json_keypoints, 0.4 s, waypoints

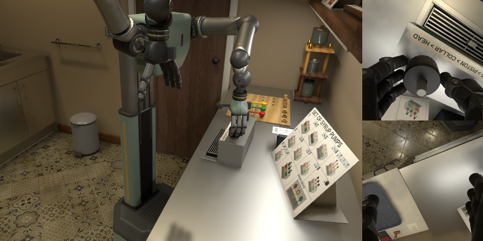R 449 -500 1320, 0 0 -100, 0 100 0, 126, tips 0 -75 145, 23 74 147, 0 74 147, -23 74 147. L 525 -58 1024, 0 0 -100, -62 79 0, 49, tips 0 33 145, 23 -30 147, 0 -34 147, -23 -30 146. Base. Camera 974 -1141 1626, -51 74 -44, 82 58 3
{"right": {"points": [449.7, -500.5, 1440.0, 449.4, -573.3, 1319.9, 449.4, -427.2, 1320.2], "thumb": [0.0, -75.3, 145.1], "index": [23.0, 73.6, 146.7], "middle": [0.0, 73.6, 146.7], "ring": [-23.0, 73.6, 146.7]}, "left": {"points": [525.0, -57.1, 1144.0, 503.3, -30.5, 1024.0, 546.0, -84.9, 1024.1], "thumb": [0.0, 33.3, 145.2], "index": [23.0, -30.0, 146.8], "middle": [0.0, -33.6, 147.3], "ring": [-23.0, -29.7, 146.4]}, "base": [0.0, 0.0, 0.000]}

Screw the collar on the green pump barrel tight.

{"right": {"points": [449.5, -500.4, 1440.1, 449.3, -573.3, 1320.0, 449.3, -427.2, 1320.2]}, "left": {"points": [525.9, -57.1, 1143.5, 527.7, -31.6, 1023.4, 522.8, -83.1, 1023.6], "thumb": [0.0, 19.9, 141.7], "index": [23.0, -24.2, 145.2], "middle": [0.0, -23.1, 145.1], "ring": [-23.0, -23.7, 145.1]}}
